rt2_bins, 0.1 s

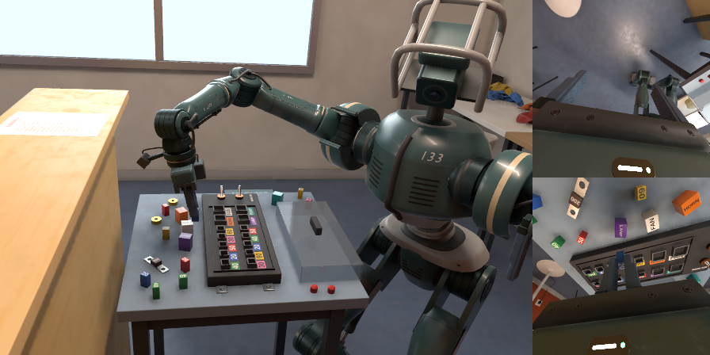R 505 -286 112, -18 11 -98, -56 -83 1, 13. L 392 408 261, 0 0 -100, 0 -100 0, 110. Base. Camera 1020 497 620, -62 -66 -41, -75 66 6

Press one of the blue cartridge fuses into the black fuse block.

0 127 132 128 128 128 114 255 128 128 128 128 128 128 0 128 128 128
